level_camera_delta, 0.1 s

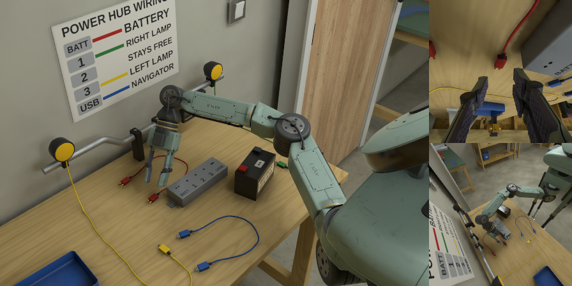R -173 906 964, -23 79 -57, 93 0 -37, 37. Camera 1823, 0 62 78, 100 0 0

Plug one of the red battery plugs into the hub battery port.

R499505498500500500500
